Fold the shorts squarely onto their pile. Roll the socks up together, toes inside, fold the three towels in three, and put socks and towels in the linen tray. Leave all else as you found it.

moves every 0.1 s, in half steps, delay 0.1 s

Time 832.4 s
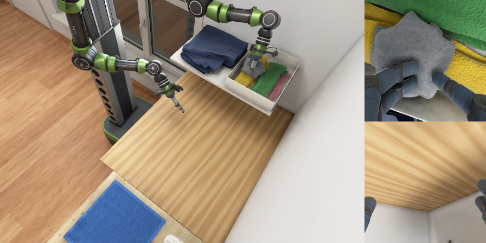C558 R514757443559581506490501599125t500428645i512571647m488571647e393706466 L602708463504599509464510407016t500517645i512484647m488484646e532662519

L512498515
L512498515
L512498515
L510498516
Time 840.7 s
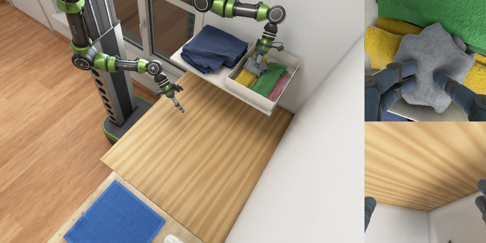C558 R514757443559581506490501599125t500428645i512571647m488571647e393706466 L610707472504599509464510407030t500525646i512477647m488478647e537657522

L498472505t500525500i500475500m500475500
L497468503t500515500
L496466501
L497466497
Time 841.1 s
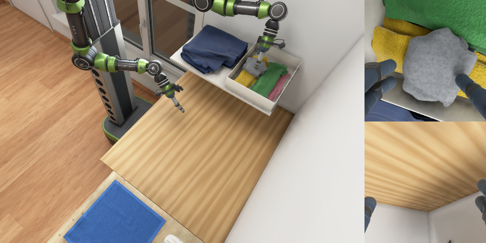C558 R514757444559581506490501599125t500428645i512571647m488571647e393706466 L610703472504599509464510407077t500548646i512454647m488454647e537657522

L496466495
L495466493
L495466491
L493468492
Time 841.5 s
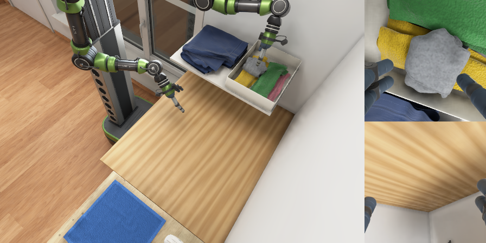C558 R514757443559581506490501599125t500428645i512571647m488571647e393706466 L610697471504599509464510407079t500549646i512453647m488453647e538655521

L493468492
L495468491500498500500
L498466490
L500468489500496500500
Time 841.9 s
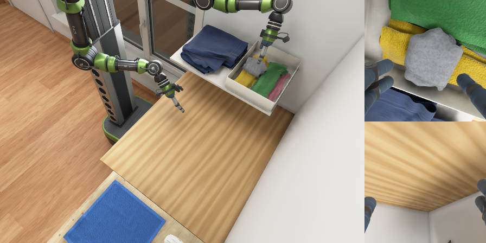C558 R514757444559581506490501599125t500428645i512571647m488571647e393706466 L610692469504599509465510407079t500549646i512453647m488453647e538653520

L500468489500494500500
L502470487500492500500
L503470486500492500500
L503472486500492500500
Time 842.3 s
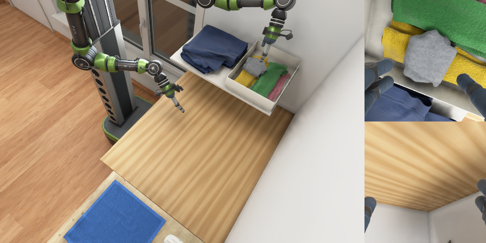C558 R514757443559581506490501599125t500428645i512571647m488571647e393706466 L611687467504599509468510406079t500549646i512453647m488453647e540649519

L506472487500494500500
L505476490500494500500
L504482492
L501488496
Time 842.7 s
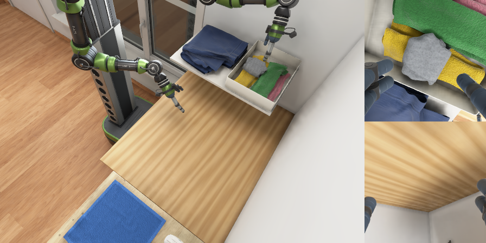C558 R514757443559581506490501599125t500428645i512571647m488571647e393706466 L612683465503599510471510405079t500549646i512453647m488453647e541644517

hold
L498496501
hold
hold
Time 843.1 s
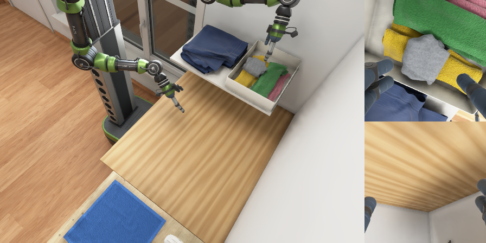C558 R514757443559581506490501599125t500428645i512571647m488571647e393706466 L612683464503599510472510405079t500549646i512453647m488453647e541643517

hold
L483490493499492496500t500509500i500491500m500491500
L469482484496486495500t500517500i500483500m500482500
L446474468495478491500t500523500i500476500m500478501
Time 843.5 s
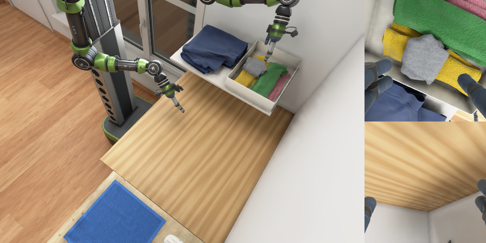C558 R514757444559581506490501599125t500428645i512571647m488571647e393706466 L611682463504599509475510404093t500556646i512446647m488446647e540646517

L427470456494472489500t500519499i500484500m500480499
L413474448493468488500i500488499m500488499
L408480446493466488500
L407486444492468490500
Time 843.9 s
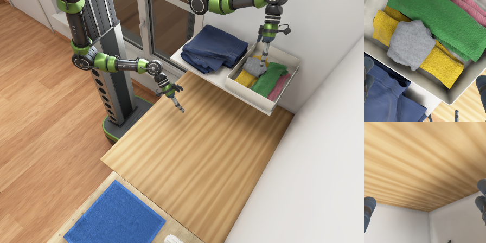C558 R513757443559581506490501599125t500428645i512571647m488571647e393706467 L599678455510599507493507401126t500574645i512427647m488426646e530659513

L409490444492470490500
L411496443491472493500
L409502444489474493500
L409506444490474495500
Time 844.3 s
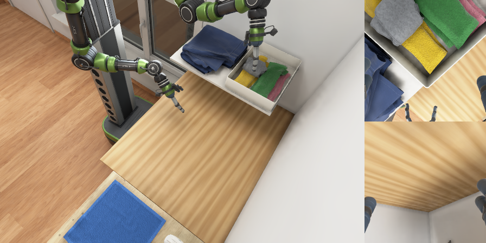C558 R513757443559581506490501599125t500428645i512571647m488571647e393706466 L584677445514599504510502401126t500575645i512426646m488425646e520668509

L409510443488476496500
L411512443488478496500
L412516445488478496500
L412520445490480495500
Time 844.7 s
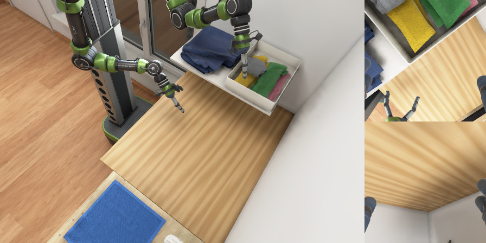C558 R513757443559581506490500599125t500428645i512571647m488571647e393706466 L568679433517599498525494403126t500575645i512426646m488425646e510674506

L414522444490480495500
L414524444490484495500
L417524447492488495500
L429520456494494494500
